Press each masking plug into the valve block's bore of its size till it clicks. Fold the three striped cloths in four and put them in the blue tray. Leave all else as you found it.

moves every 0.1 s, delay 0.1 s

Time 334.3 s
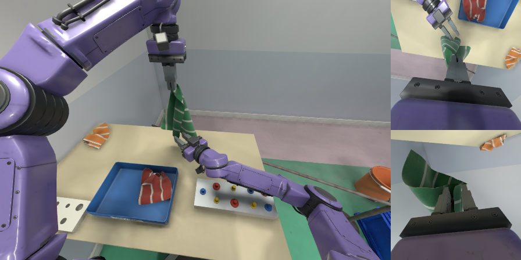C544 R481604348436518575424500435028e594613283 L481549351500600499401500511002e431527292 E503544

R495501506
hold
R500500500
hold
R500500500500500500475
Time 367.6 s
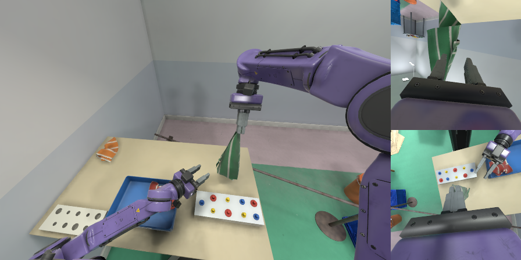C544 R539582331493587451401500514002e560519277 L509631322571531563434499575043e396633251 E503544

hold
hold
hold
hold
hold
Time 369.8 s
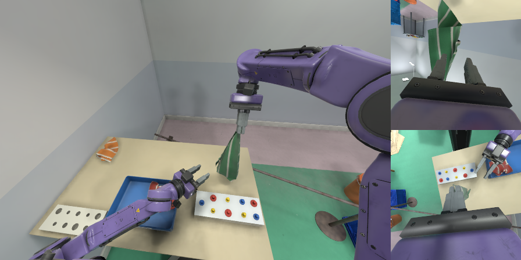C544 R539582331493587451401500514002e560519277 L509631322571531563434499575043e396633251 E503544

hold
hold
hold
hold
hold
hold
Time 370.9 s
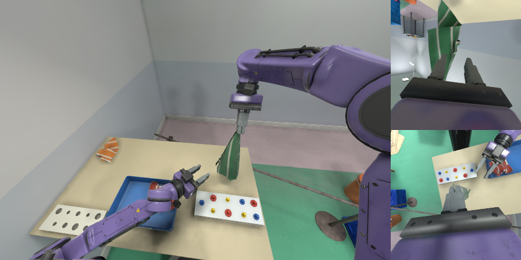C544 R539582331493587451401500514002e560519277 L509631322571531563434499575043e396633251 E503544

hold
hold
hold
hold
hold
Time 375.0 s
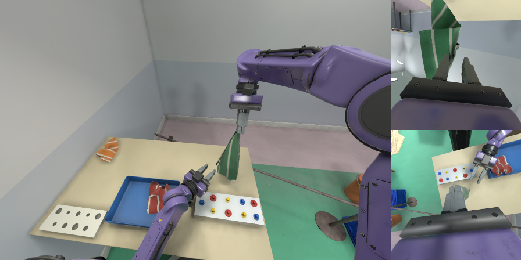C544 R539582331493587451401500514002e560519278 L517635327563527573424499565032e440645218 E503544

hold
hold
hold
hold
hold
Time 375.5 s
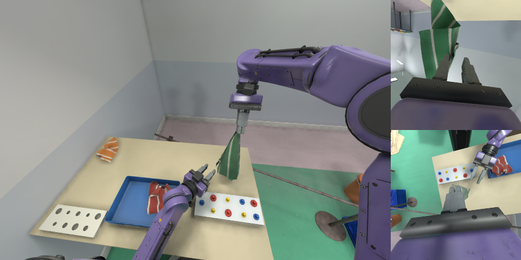C544 R539582331493587451401500514002e560519278 L517635327563527573424499565032e440645219 E503544

hold
hold
hold
hold
hold
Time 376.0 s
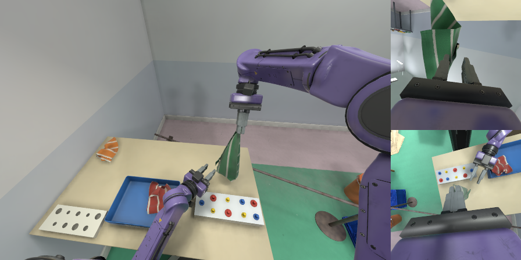C544 R539582331493587451401500514002e560519278 L517635327563527573424499565032e440645219 E503544

hold
hold
hold
hold
L502501504500501499496
L505503509e497503514
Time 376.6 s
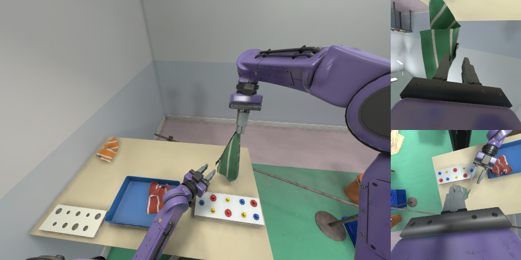C544 R539582331493587451401500514002e560519278 L517635327563527573424499566032e440645219 E503544

L508505515500502500500e498505522
L511506518500502500500e500505525
L513506519500502500500
L515506518500502500500
L515506517
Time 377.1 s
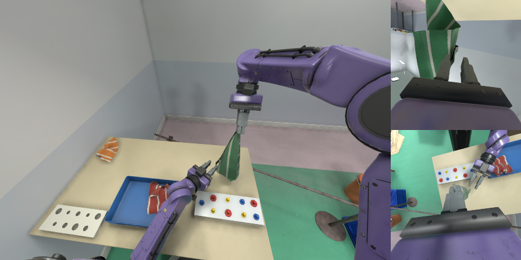C544 R539582331493587451401500514002e560519277 L522638334565527571426500568028e440647227 E503544

L515506516
L514506514
L511505511
L506502507
hold
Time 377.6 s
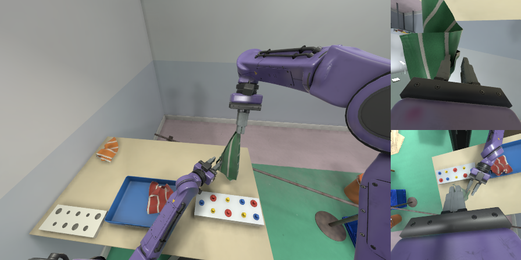C544 R539582331493587451401500514002e560519277 L528640340566527570427500568028e444648235 E503544

L500500500
hold
hold
hold
hold
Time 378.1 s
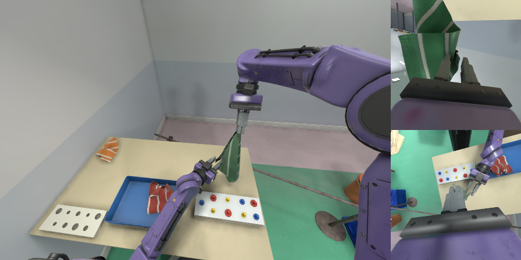C544 R539582331493587451401500514002e560519278 L528640341566527570427500568028e445648236 E503544

hold
hold
hold
hold
hold
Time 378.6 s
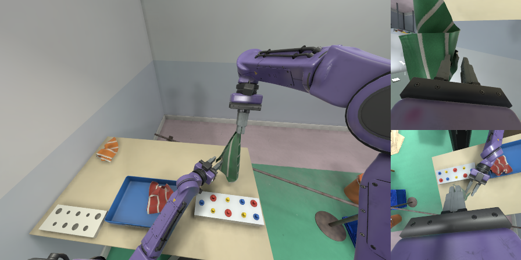C544 R539582331493587451401500514002e560519278 L528640341566527570427500568028e445648236 E503544

hold
hold
hold
hold
hold
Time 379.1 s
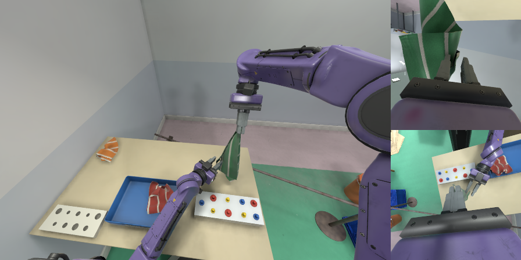C544 R539582331493587451401500514002e560519278 L528640341566527570427500568028e445648236 E503544

hold
hold
hold
hold
hold
hold
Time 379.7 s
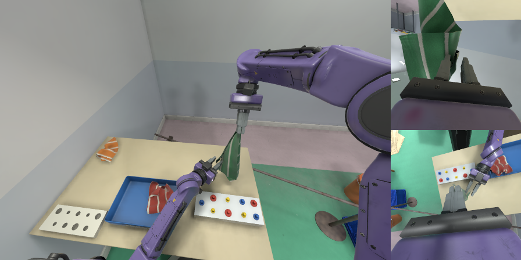C544 R539582331493587451401500514002e560519278 L528640341566527570427500568028e445648236 E503544

hold
hold
hold
hold
hold
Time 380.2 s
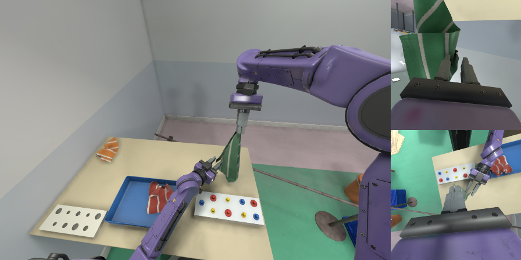C544 R539582331493587451401500514002e560519278 L528640341566527570427500568028e445648236 E503544

hold
hold
L499500501500500500493
L499500501500500500486
L499500502
L500501502
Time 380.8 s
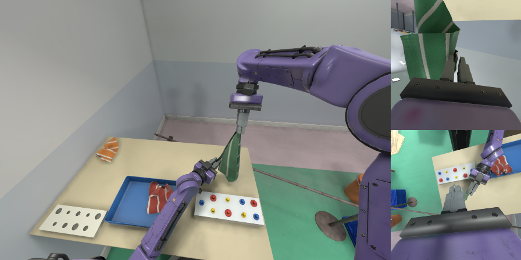C544 R539582331493587451401500514002e560519278 L528640341566527570427500568014e445648236 E503544

L501501503
L502501503
L501501502
hold
hold
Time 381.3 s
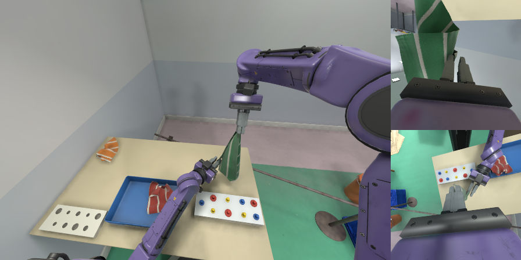C544 R539582331493587451401500514002e560519277 L528641342566527570427500568014e445648237 E503544

hold
hold
hold
hold
hold
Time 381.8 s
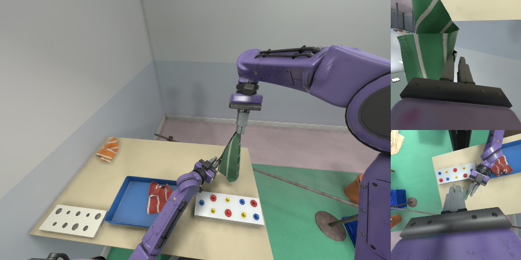C544 R539582331493587451401500514002e560519278 L528641342566527570427500568014e445648237 E503544

hold
hold
hold
hold
hold
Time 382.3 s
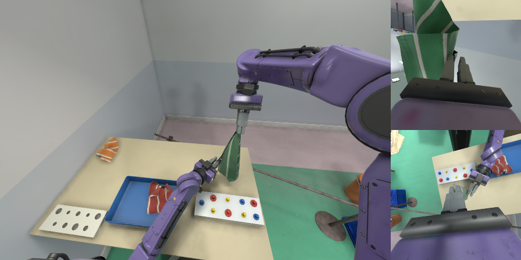C544 R539582331493587451401500514002e560519278 L528641342566527570427500568014e445648237 E503544

hold
hold
hold
hold
hold
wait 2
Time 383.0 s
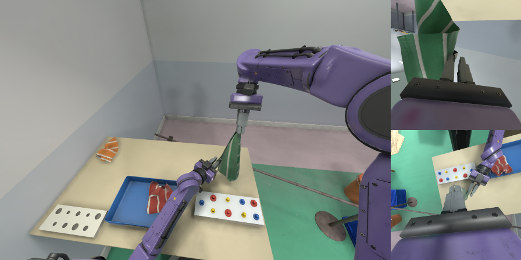C544 R539582331493587451401500514002e560519278 L528641342566527570427500568014e445648237 E503544

hold
L501500501
L502500501500500500495
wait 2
L500500500
L500500500500500500497
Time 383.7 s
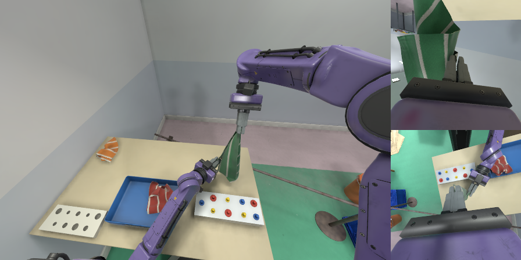C544 R539582331493587451401500514002e560519278 L529641342566527570427500568008e445648238 E503544

hold
hold
hold
hold
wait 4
R501499500500498500500 L498498500499501500500
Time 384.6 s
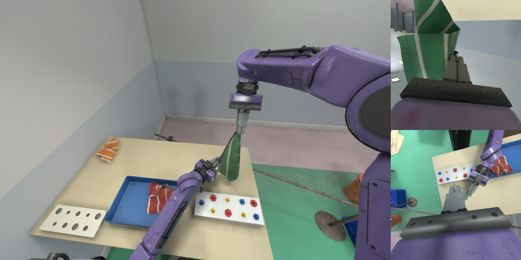C544 R539582331493587451401500514002e560519278 L529641343566527570427500568006e445648238 E503544

R503498500500495500500 L495497500498503501500
R505498501500491500500 L492494500498505502500
R506497502500489500500 L490492500497506503500e480500519
R508497503500485500500 L487489500496508504500e473499525
R509497503500483500500 L485486500496509505500e468496531
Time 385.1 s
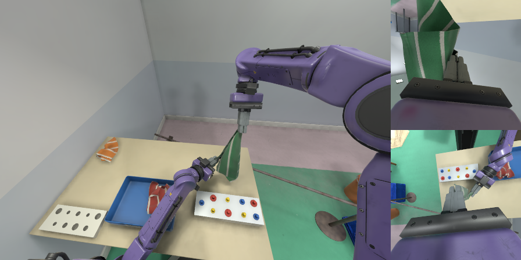C544 R541581332499587450400500503002e560520278 L526639342569531565431500573006e441648241 E503544

R510498503500481500500 L483485500496510506500e465493535
R511499503500480499500 L482484500495510506500e464489537
R511500504500480500500 L482483500494510507500e465485540
R511500505501480500500 L481482501494511510500e468481543
R511501505501481500500e507501501 L480481503494512512500e470476546
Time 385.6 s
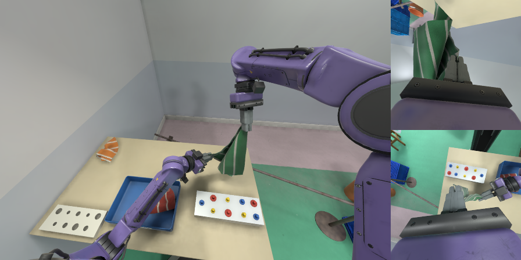C544 R546581333514587452404500473002e560521279 L518632342574543552443500582006e426644257 E503544

R511502505501480500500 L479480505494512512500e470469548
R510504505501480501500 L479479507493512512500e470462549
R510504506501480501500 L480478507493512512500e472457547
R509504506502481501500 L481478507493512513500e477454544
R509504506502481500500 L484478507494512513500e482453540
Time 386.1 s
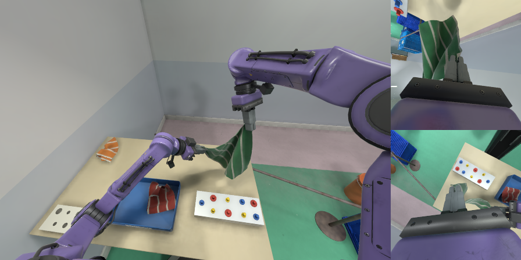C544 R551582336527588460417500445002e564521280 L509623345572561533459499591006e412630278 E503544

R508505506501482500500 L486478506494512514500e488452538
R508506506501482501500 L489478506495511515500e493451535
R507507506501483501500 L489477506496510516500e498449532
R507508506501483501500 L490477506496510516500e502447529
R506510506501483501500 L491477506497510516500e506450525
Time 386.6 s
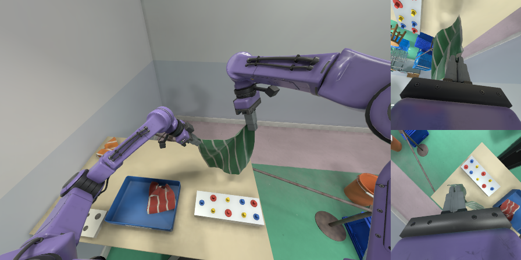C544 R554585339535589471436500424002e568521279 L503613348560579516476499597006e407608295 E503544

R506511506501483501500 L492479506497510516500
R505512506501484501500 L493483506497510516500
R505513506501484501500 L494487506497510516500
R505515507501484502500 L495491505498510517500
R504516508501483502500 L497493505499510517500
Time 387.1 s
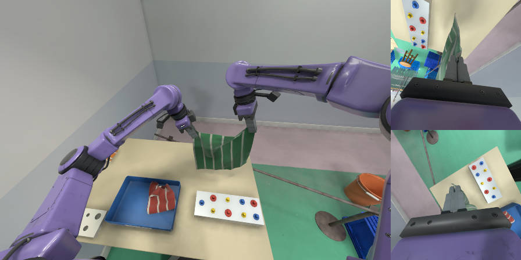C544 R557590342540590482457501410002e574523280 L499605351540592504492500600006e413589304 E503544

R504519508500483502500 L498495505500509517500
R503520508500484502500 L499497504500509517500e525479508
R503521508500486501500 L500498504501508516500
R502519507501487501500 L501499503501507514500
R502516506501490501500 L501499503501505511500
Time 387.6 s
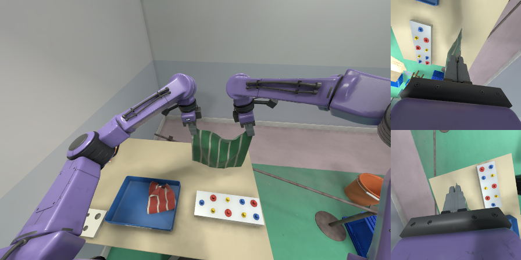C544 R558599345541591492481500402002e580527282 L499603353514599500506499600006e423577309 E503544

R501511504501493501500e510508504 L500499501500504507500
R500506502500496501500 L500499500500502504500
R500502500500498500500
hold
hold
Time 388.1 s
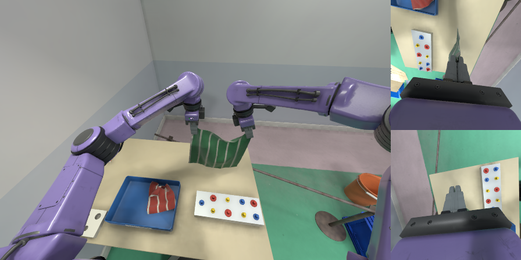C544 R559603347541591496489500401002e583530283 L499603353505600499511500599006e428573310 E503544

hold
R500500500
hold
hold
hold
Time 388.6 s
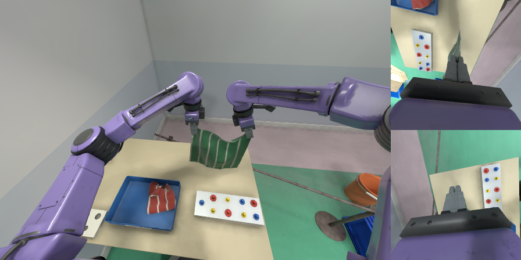C544 R559603347541591496489500401002e583530283 L499603353505600500511500599006e428573310 E503544

L500500500
hold
hold
hold
hold
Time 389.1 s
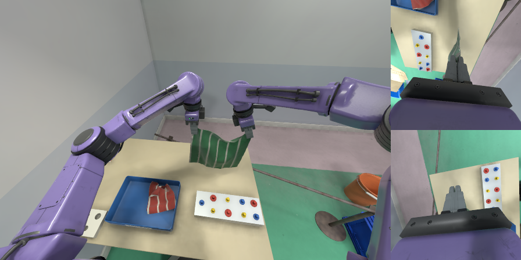C544 R559603347541591496489500401002e583530283 L499603353506600500511500599006e429573310 E503544

hold
hold
hold
hold
hold
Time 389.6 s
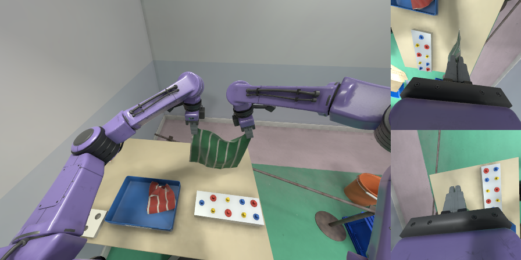C544 R559603347541591496489500401002e583530283 L499603353506600500511500599006e429573310 E503544

hold
hold
R500501494 L499502494
R500503487 L497503487
R501505478500500501500 L494506479
R501507473 L492506473e481506497
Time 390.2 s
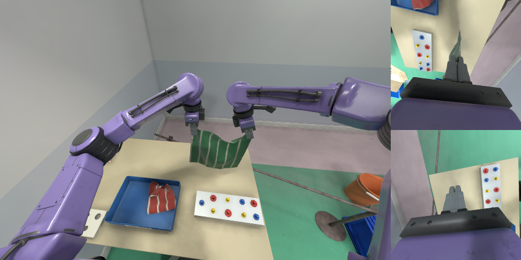C544 R559603345541591496489501401002e584529282 L499603351506600500510500599006e427573309 E503544

R501507470500500502500 L492508470500500501500e480507496
R501508469 L493507470e482505496
R502508469 L493508471e483501496
R502508470499500501500 L493508471499500501500e484501496
R501507475 L493507475e485501496
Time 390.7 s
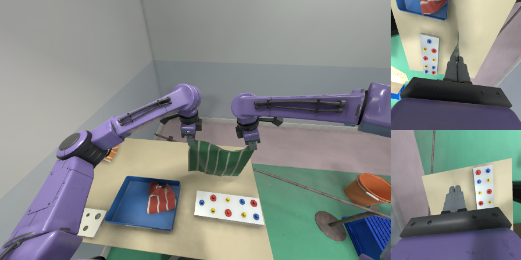C544 R559607332539592497489501401002e591526276 L495607339505600501510499599006e418575308 E503544

R500505480500500501500 L495505480e489501497
R500503488500500501500 L497502489e495500497
Le497500499
hold
hold
